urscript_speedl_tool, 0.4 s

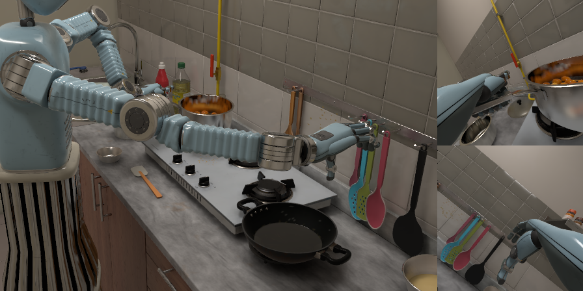R 305 479 1058, 41 87 28, 71 -50 49, 95, tips 16 34 126, 25 145 127, 6 145 127, -11 145 122, -28 148 106. L -193 632 1832, 35 92 20, -27 30 -92, 0, tips 56 -137 65, 22 -72 84, 5 -73 78, -13 -71 68, -30 -68 59. Camera 779, 1 39 92, 100 -3 0

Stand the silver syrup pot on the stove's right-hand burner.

speedl(in_tool([0.000, 0.000, 0.000, 0.00, 0.00, 0.00]), a=5) # right
rq_move(32) # right
set_thumb([0.000, 0.000, 0.000]) # right
set_index([0.000, 0.000, 0.000]) # right
set_middle([0.000, 0.000, 0.000]) # right
set_ring([0.000, 0.000, 0.000]) # right
set_little([0.000, 0.000, 0.000]) # right
speedl(in_tool([0.166, 0.090, 0.039, -0.13, 0.17, 0.32]), a=5) # left
rq_move(255) # left
set_thumb([0.000, 0.000, 0.000]) # left
set_index([0.000, 0.000, 0.000]) # left
set_middle([0.000, 0.000, 0.000]) # left
set_ring([0.000, 0.000, 0.000]) # left
set_little([0.000, 0.000, 0.000]) # left
